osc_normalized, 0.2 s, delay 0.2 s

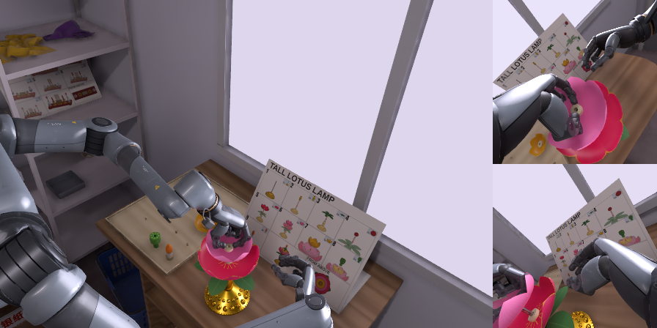R 604 -317 186, -10 96 -24, 99 10 0, 12, tips 17 32 123, 25 61 124, 6 61 124, -13 40 67. L 520 -202 212, -15 -7 -99, -96 25 13, 8, tips 17 -29 108, 25 -61 109, 6 -45 64, -13 -42 57. Base. Camera 66 -761 1034, 53 60 -60, 77 -64 5

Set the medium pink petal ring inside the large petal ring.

[0.000, 0.000, 0.000, 0.000, 0.000, 0.000, 0.75, 0.000, 0.000, 0.000, 0.000, 0.000, 0.000, 0.000, 0.000, 0.000, 0.000, 0.000, 0.000, -0.004, 0.003, -0.087, 0.000, 0.000, 0.000, 1.00, 0.000, 0.000, 0.000, 0.000, 0.000, 0.000, 0.000, 0.000, 0.000, 0.000, 0.000, 0.000, 0.000, 0.000, 0.000]
